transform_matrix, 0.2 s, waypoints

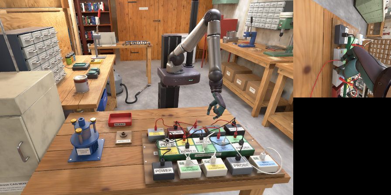R 482 100 101, 11 -56 -82, 78 56 -28, 15, tips 15 26 124, 15 68 125, 6 44 74, -10 41 66, -21 39 59. Base. Camera 1284 -422 670, -88 14 -45, 16 99 -1
matrix: -0.620 0.776 0.111 0.482 0.604 0.563 -0.563 0.100 -0.500 -0.282 -0.819 0.101; gripper: 0.015; thumb: 0.015 0.026 0.124; index: 0.015 0.068 0.125; middle: 0.006 0.044 0.074; ring: -0.010 0.041 0.066; little: -0.021 0.039 0.059
base: 0.000 0.000 0.000

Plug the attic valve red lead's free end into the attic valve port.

matrix: -0.308 0.951 0.022 0.463 0.726 0.250 -0.640 0.036 -0.615 -0.181 -0.768 0.111; thumb: 0.015 0.026 0.125; ring: -0.010 0.040 0.065; little: -0.021 0.039 0.060
